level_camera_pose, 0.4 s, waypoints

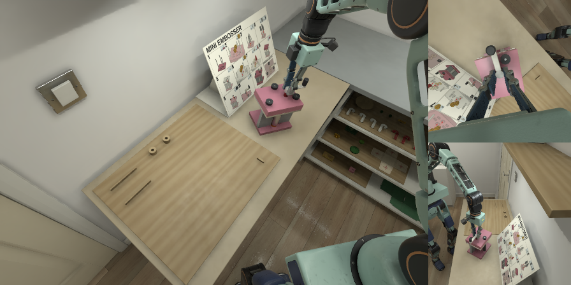R 297 554 621, 1 100 0, 29 -1 -96, 21. Base. Camera 743, 4 83 56, 100 -4 0
R574638405501600500529499404021 B500500500

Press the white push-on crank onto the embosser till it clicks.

R574639405501600499529499404000
